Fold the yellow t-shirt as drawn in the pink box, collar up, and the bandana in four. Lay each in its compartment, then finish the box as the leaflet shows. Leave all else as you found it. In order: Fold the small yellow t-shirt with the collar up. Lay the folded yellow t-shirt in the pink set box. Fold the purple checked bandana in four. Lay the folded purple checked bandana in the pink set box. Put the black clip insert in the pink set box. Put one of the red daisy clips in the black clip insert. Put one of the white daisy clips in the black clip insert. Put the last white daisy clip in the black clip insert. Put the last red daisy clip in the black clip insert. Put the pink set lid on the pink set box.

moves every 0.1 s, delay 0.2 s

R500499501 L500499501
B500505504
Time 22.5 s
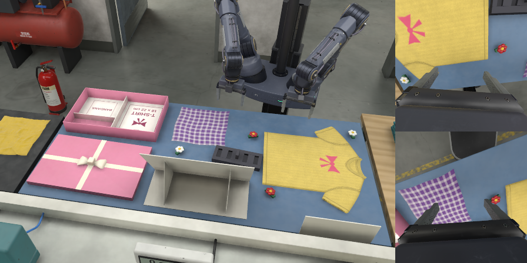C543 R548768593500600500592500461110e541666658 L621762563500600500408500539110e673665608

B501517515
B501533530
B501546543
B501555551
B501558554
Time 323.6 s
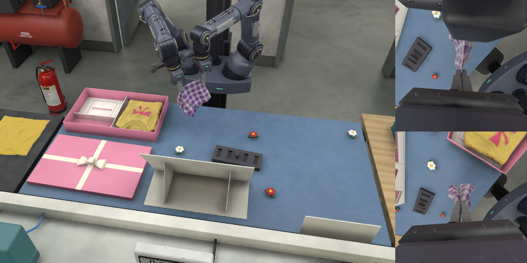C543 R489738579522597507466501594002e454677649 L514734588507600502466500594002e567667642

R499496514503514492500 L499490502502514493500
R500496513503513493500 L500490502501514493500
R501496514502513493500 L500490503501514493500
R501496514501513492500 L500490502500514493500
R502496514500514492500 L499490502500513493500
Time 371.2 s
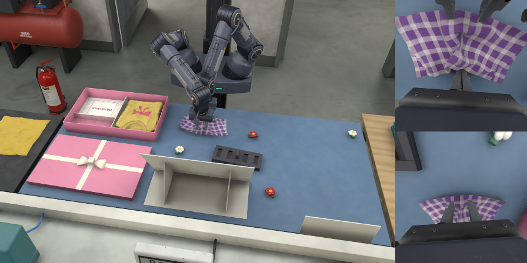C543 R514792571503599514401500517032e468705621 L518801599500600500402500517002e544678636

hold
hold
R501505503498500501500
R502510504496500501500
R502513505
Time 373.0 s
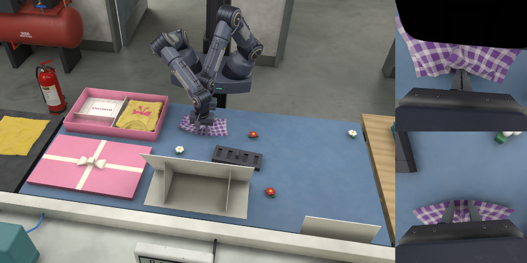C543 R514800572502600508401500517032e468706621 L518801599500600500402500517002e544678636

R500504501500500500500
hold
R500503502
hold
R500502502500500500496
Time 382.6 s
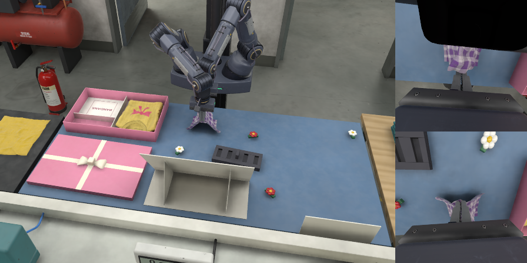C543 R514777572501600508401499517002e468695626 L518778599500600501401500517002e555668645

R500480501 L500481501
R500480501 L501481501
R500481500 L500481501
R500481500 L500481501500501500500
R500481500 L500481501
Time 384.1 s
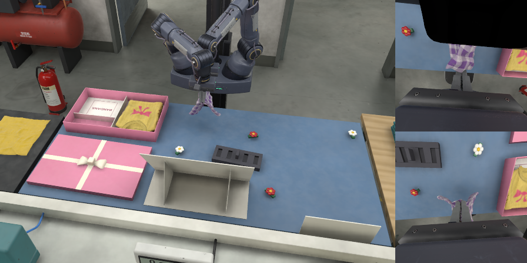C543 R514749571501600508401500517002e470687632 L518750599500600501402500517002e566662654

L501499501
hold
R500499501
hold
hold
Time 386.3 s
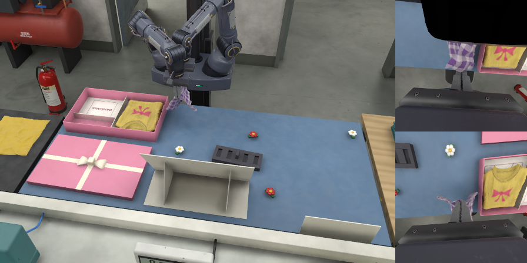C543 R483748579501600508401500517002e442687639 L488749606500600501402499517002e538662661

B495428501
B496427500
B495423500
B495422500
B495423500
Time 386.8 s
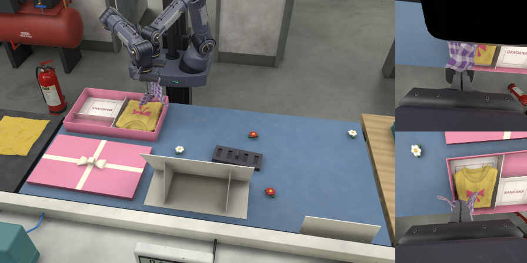C543 R448748587501600508401500517002e407687648 L453749615500600501402499517002e504662670

B495426500
R503500500500500500500 B495425500
B495428500
B496430500
B496435500
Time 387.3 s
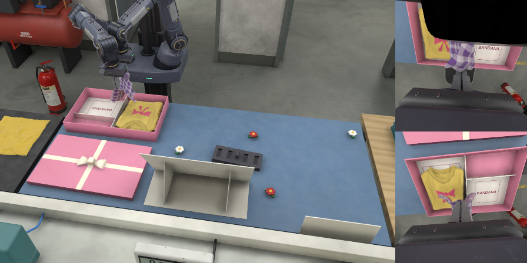C543 R410748597501600508401500517002e370687657 L414749625500600501402500517002e466662679

B496439500
B496446500
L503499501500500500500 B497450500
B497456500
B497462500
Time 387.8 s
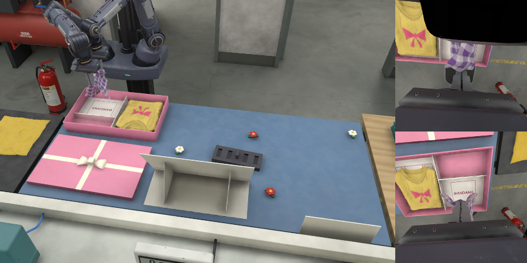C543 R379748604502600508401500517002e338687665 L384749632500600501401500517002e434662687

B498469501
B499478500
B499485500
B499493500
hold
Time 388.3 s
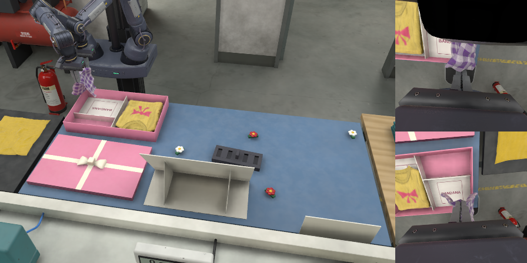C543 R363748608502600508401500517002e320687669 L368749636500600501402500517002e416662691

hold
hold
hold
hold
hold
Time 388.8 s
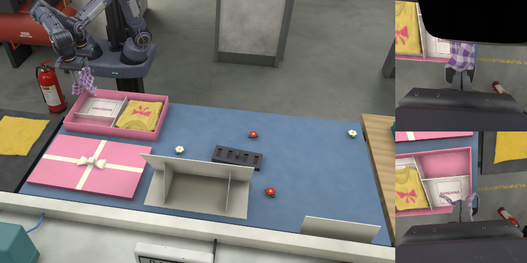C543 R362748609501600508401500516002e319687669 L367749636500600501401500517002e415662692

hold
hold
hold
hold
hold
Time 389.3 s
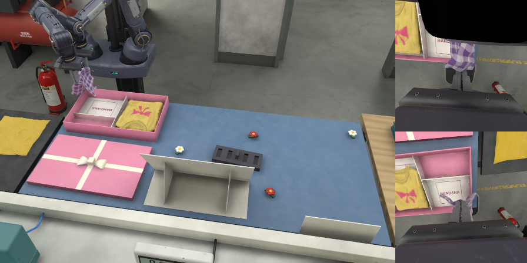C543 R362748609501600508401500517002e319687669 L367749636500600501401500517002e414662692

hold
hold
hold
hold
hold
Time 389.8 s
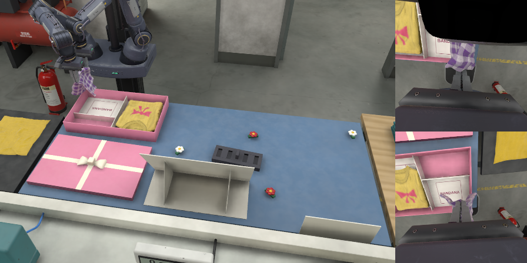C543 R362748609501600508401500517002e319687669 L367749636500600501401500517002e414662692

hold
B502502500
B511508500
B524517501
B533523501
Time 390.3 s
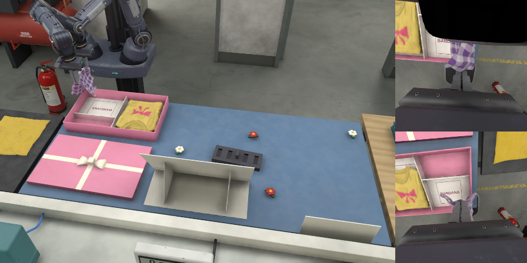C543 R363748608501600508401500517002e319687669 L367748636500600501401500517002e415662692

B532522501
B522516501
hold
hold
hold
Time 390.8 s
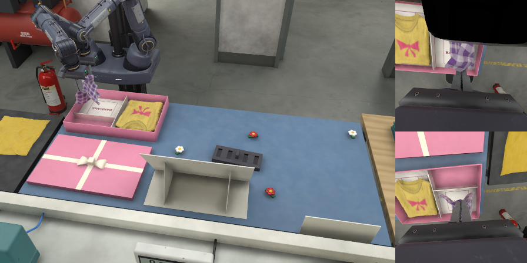C543 R371749592501600509401500516002e326687654 L375749620500600501401500517002e422662677

hold
hold
hold
hold
hold
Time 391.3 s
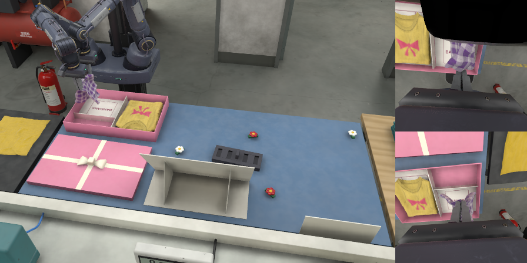C543 R370748594501600508401500516002e326687654 L375749621500600501401500517002e422662677

hold
hold
hold
hold
hold
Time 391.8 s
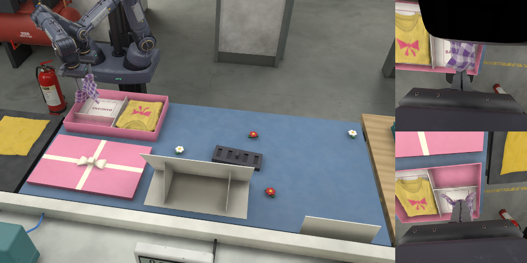C543 R370748594501600508401500516002e326687654 L375749621500600501401500517002e422662677

hold
hold
hold
hold
hold
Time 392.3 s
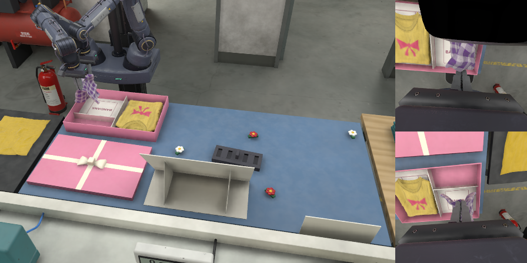C543 R370748594501600508401500516002e326687654 L375749621500600501401500517002e422662677

hold
hold
hold
R497499504 L497499503
R493500507500500501500 L493500506501500501500
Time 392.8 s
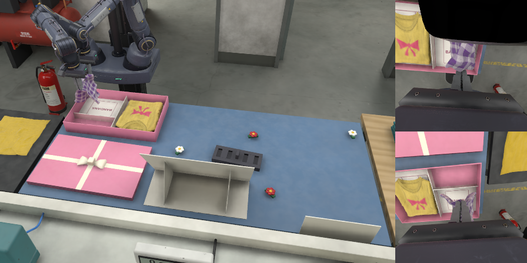C543 R370748594501600508401500516002e326687654 L375749621500600501401500517002e422662677

R487500510501500502500 L487500510502500502500
R484501512501500502500 L484501512502500502500
R481501514501500503500 L482501513502500502500
R481502514501501503500 L481502514502500503500
R481503514501501503500 L481502513502500504500
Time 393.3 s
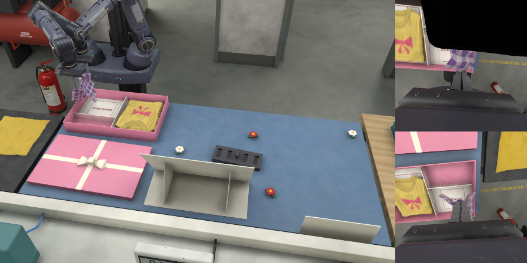C543 R365748598499600509401498516002e322685657 L369749625498600503401498517002e420662677

R482503513501500503500 L481503512502500503500
R481503513501500504500 L481503512502500503500
R480503512501500504500 L480503512501500504500
R480504512501500504500 L480503512501500505500
R479505512501500504500 L480505512500500504500
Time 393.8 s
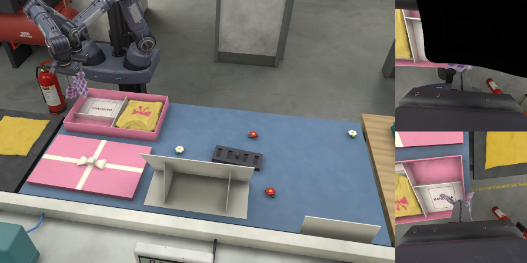C543 R355750604493599511402491517002e317681662 L359751631493600507402492517002e417663677

R479506511501500504500 L479506511500500504500
R478506511501500504500 L478506511501500505500
R479507511501499505500 L478507511501500505500
R479507511501499505500 L479508511501500505500
R480509510501500505500 L481509510501500505500
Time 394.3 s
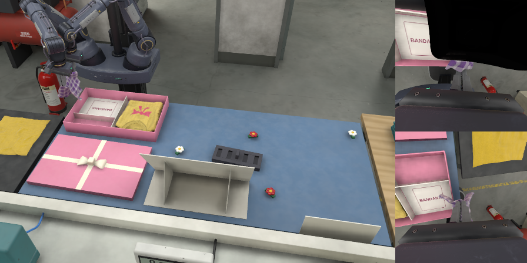C543 R343753609486598513403484517002e312679667 L348754636485599508403484516002e413663677

R481510509501500505500 L482510509501500505500
R484511506501500504500 L484511506500500504500
R486512505500500504500 L486512505500500504500
R487516504500500504500 L487516504501500505500
R490520503501499505500 L489521503501500505500
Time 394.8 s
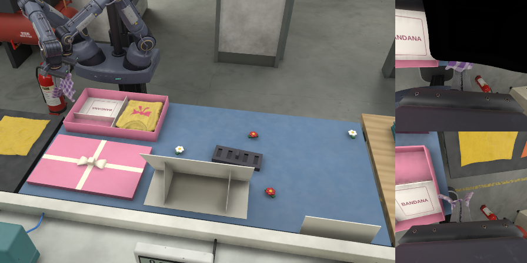C543 R334759613479597514404477516002e309678670 L338759640478597509404476516002e409665676

R493521502 L493521502
R499518501500500502500 L498518501500500502500
R508515500 L508514500500500502500
R518511498 L518511498
R524506497500500501500 L524506497
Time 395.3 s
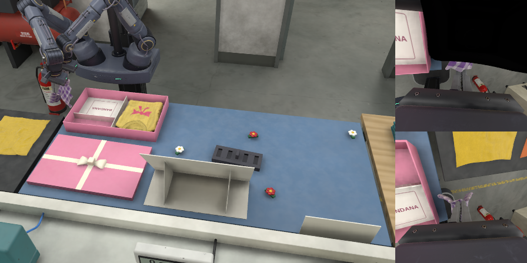C543 R330769614473595515405471515002e309680667 L334769641472596510406471516002e405668672

R525502497 L525503497
R525500496 L525500496
R523500497 L524499497
R523499497500500501500 L524499497500500501500
R524499497 L524500497
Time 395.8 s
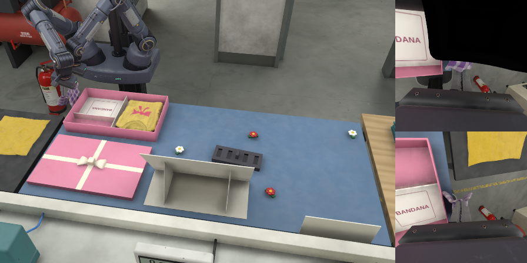C543 R341771612472595515406470515002e315683661 L346772639471595510406470516002e411667670

R524499496500500502500 L524500496501499502500
R524500497 L523500497e515497500
R524500497500500502500 L524499497500500502500e516497501
R523500497500500502500 L523500497
R522501497500499502500 L523501497500500502500
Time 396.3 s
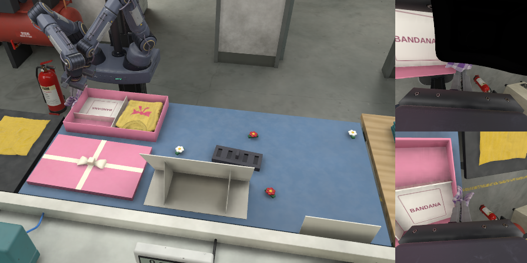C543 R353771610470594515406468515002e323685657 L358772637469594511407467515002e421665669

R521502497500499502500 L521502497501500502500
R516501498500500502500 L516501498501500502500
R512501499 L512501499
R506500500500500501500 L506500500
hold
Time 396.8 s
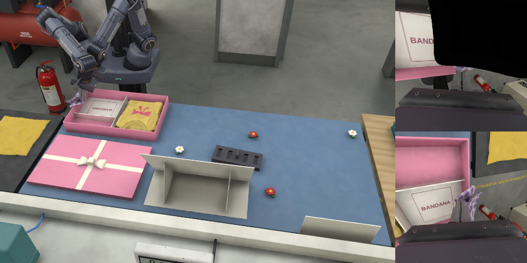C543 R363772608467593515408464514002e332689652 L368772635465593511408464515002e429664669

hold
hold
hold
R501501500 L502502501500500501500
R503504500500500501500 L504504500500500502500
R506507500501500502500 L506507500500500503500
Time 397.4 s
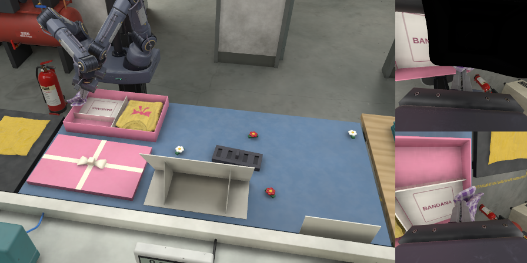C543 R365772608466593516408464514002e333690652 L369773635466593511408464515002e430664669

R507510500501500502500 L507509500
R508511499500500502500 L508512500500500502500
R508511499500500502500 L508512500500500503500
R508512500500500503500 L508512500500500503500
R507513500 L507512500500500502500
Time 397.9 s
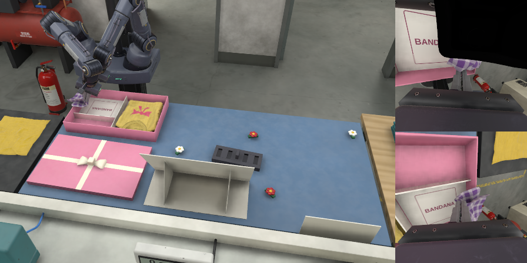C543 R368777607463592516409461514002e337693649 L373777635462592511409460515002e432665666

R506513500500500502500 L506513500500500502500
R506514500500500502500 L506514499501500502500
R506513499500500502500 L506514500501500502500
R506513499500500502500 L506513500
R506512500 L507512500500500501500
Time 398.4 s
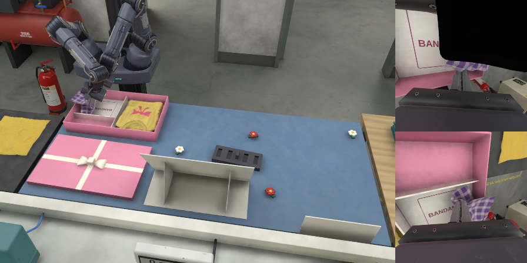C543 R371784607460590517411457514002e343698647 L376784634458590512411457515002e434668660

R507513500500500501500 L507512499500500502500
R508512499500500501500 L508512499
R509512500 L509512500
R510510500500499501500 L510511500500500501500
R510509499500499501500 L510509500
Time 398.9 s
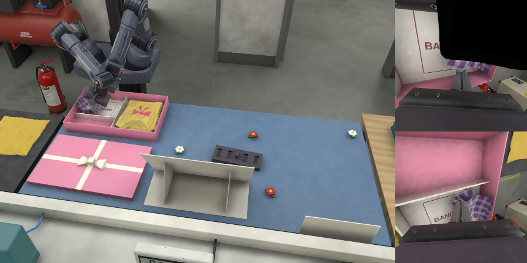C543 R375791606457589518412455514002e348703644 L380791633456589512412454514002e437672654

R511508499500500502500 L511507498500500501500
R512506499 L512506498500500501500
R514504499500500501500 L514505498
R515503498 L515503499500500501500
R515503498 L515502499500500501500
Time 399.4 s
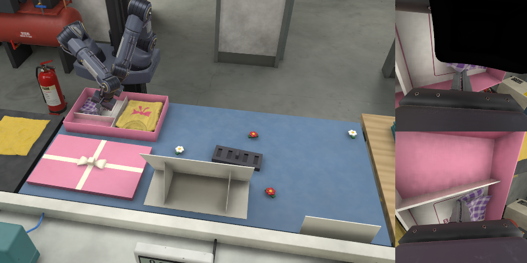C543 R381795605455588518413453513002e354709643 L386796632454588513413453514002e441675650

R514502498 L514501499
R513501499 L513501498
R512500499 L513501498
R510500499 L511500499
R507500499 L507500500
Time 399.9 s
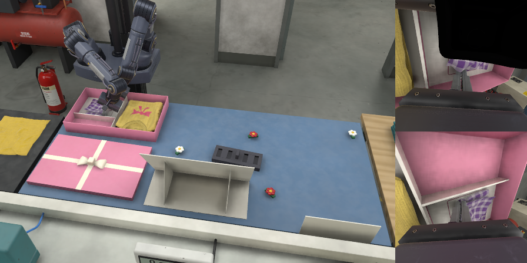C543 R389796604455588518413453513002e361714643 L393797631453587513414452514002e447676649

R504499500 L503500501
hold
L500499501
hold
hold
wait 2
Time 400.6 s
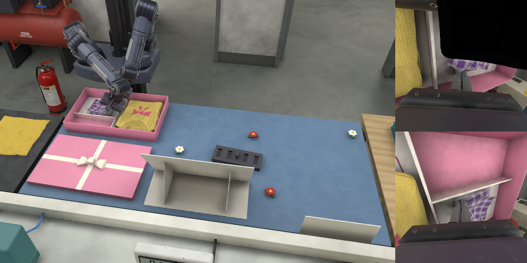C543 R392796603455588518413453513002e364717643 L396797631453587513414452514002e449676650

R498500501 L498499501
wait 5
R498500501
R498501501
R498502501
hold
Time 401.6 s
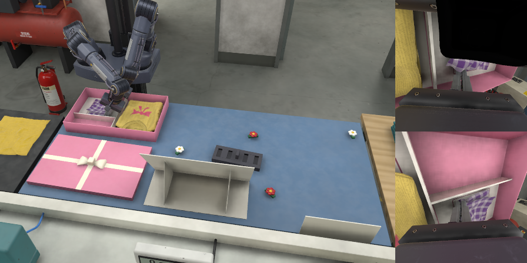C543 R391797603455588518413453513002e364716643 L396797631453587513414452514002e449676650

R498501502500500501500
R498501502
hold
R499501501
hold
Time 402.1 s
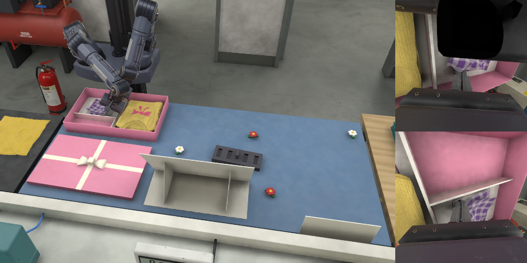C543 R391798604454587518413452513002e364717643 L396797630453587513414452514002e449676650

hold
R499499501
R499499501500500500514 L499500501500500500514
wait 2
L500499501
hold
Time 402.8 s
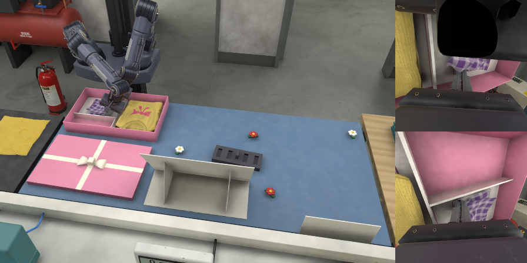C543 R390798604454587518413452513002e364717643 L396797630453587513414452514002e449676650

hold
hold
hold
R503499501 L501498500
R507496500 L504496500
R510493500500499499500 L507493499
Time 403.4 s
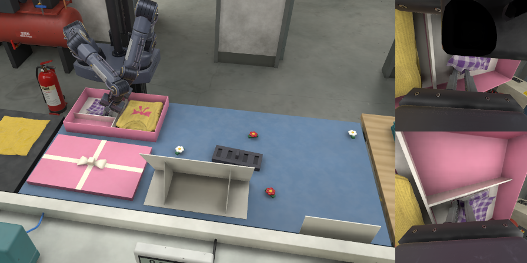C543 R390798604454587518413452513016e364717643 L396797631453587513414452514016e449676650

R511489499 L508491500
R509486499499500498500 L507488500500500498500
R508484499499500497503 L507486500500500497503
R505482500499500495500 L505483499499500495500
R504482500499500493500 L504482500499500493500
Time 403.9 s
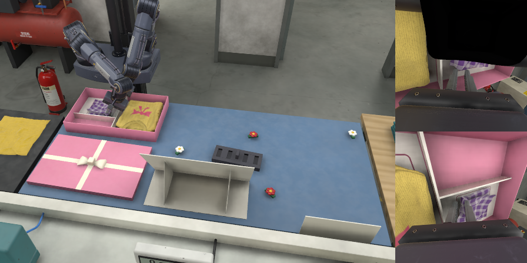C543 R395793603456588517412453513016e367718644 L400793630454588513413453514016e450674653

R502481500499501492500 L502482500498500492500
R501481500498501492500 L501482501498500493500
R501481500498501492500 L501481501498500493500
R501481500499500492500 L501481501499500492500
R500480500499500492500 L501481500498501491500
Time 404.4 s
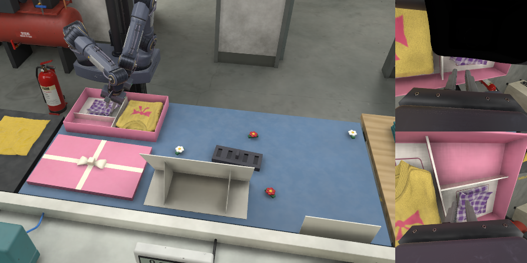C543 R397784602467593515408465514019e362710645 L402784629465593510408463515019e447667663

R500481501498500492500 L500482501498501491500
R500482501498501491500 L500482501497500491500
R500483501499501491500 L500482501497500492500
R499486501499500493500 L500485501498500493500
R500489501499500495500 L500490501499500494500
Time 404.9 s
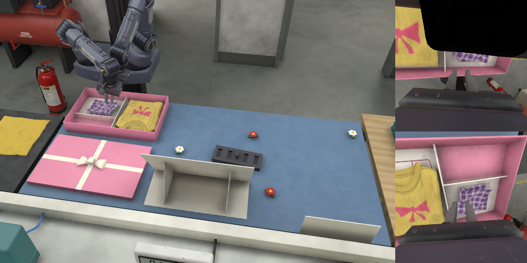C543 R398775602481597513403479516019e354702646 L402775629479598507404479516019e444663672

R500494501499500497500 L499495501
L499498501
hold
hold
R496501501501500499506 L498501501500500499500
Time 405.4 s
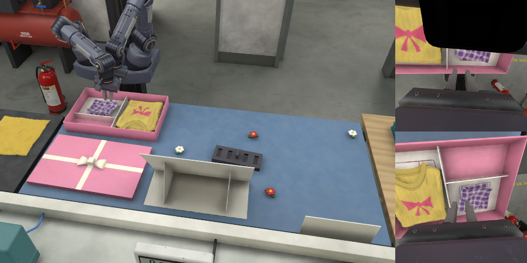C543 R398771602487598512402486516019e349698647 L402771629486599506403485517019e443662676

R492502502501501498515 L497503500499500498500
R488504503501501496500 L495506499499500497500
R486505504502500495524 L494508499499500496500
R484507504502500495500 L494509499499500496500
R484508504503501495508 L494510499499500496500
R485509504502501495500 L494510499499500496500
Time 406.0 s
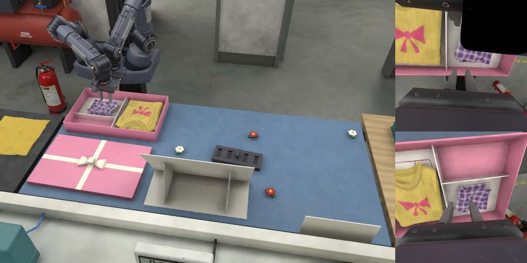C543 R394773603492599514402490516043e343697647 L401774629490599505402489517019e440662673

R486509504502501496507 L495511499499500496500
R487510504502500496500 L495511499498500496500
R488510503502500497505 L496511499499500497497
R489511503501500497500 L496511499499501497500e482504493
R490511503501500498503 L496511499
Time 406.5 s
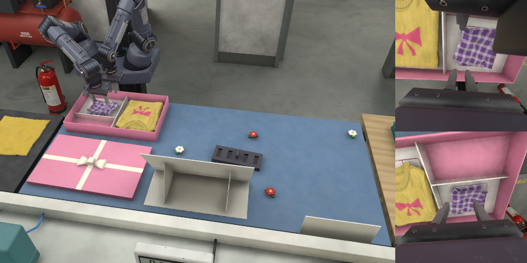C543 R387778604500598518402497517058e333697646 L398779628497600503401496517019e432663669

R492511504 L496512500499500499500
R493512503500500499500 L497512500
R494513503 L498513500
R494514503500501500503 L498513499
R496515504 L499513499
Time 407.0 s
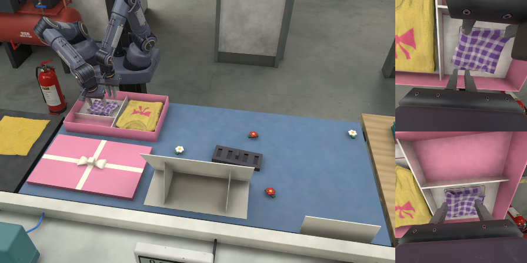C543 R382784605503598520401500517066e328699646 L396785627500600502402499517016e425665666

R496516503500500500500 L499514500
R497516504 L499514501
R497517504 L499514501500500500497
R498515503 L498513500500500500497
R499513503 L496512501
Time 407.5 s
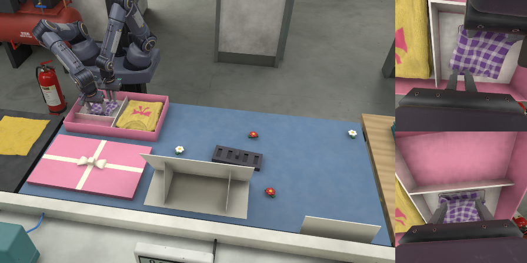C543 R380792606504598520402500517069e327702644 L396793626500600502401499517016e421669661

R500509503 L492509502
R500505502 L488505503
R499504501500500500503 L485502503
L485500504
L488499503
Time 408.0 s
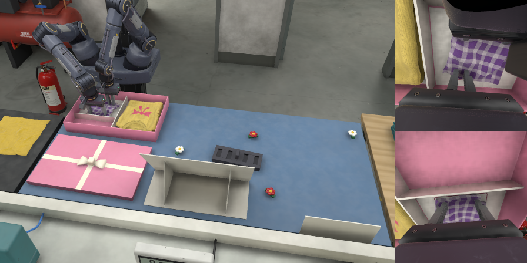C543 R379798607503598520402500517068e327704643 L393798627500600502401499517013e416672657

R501498501499500500497 L491499503
L495500502
R501499501500500500500 L498499501
hold
hold
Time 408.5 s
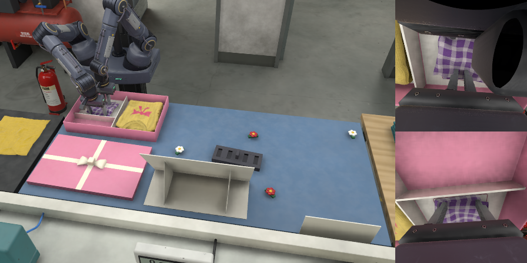C543 R379799607503598519402500517068e327704643 L387799628500600502401500517013e412672658

hold
L500500501
R500499501500500500503
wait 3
R500500501500500500497
hold
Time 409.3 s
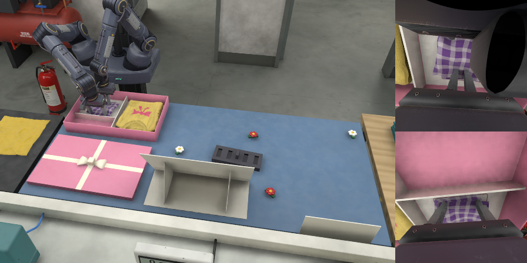C543 R379799607503598520402500517071e327704643 L387799628500600502401499517013e412672658

hold
hold
R501499501
hold
hold
R500499501499500500503
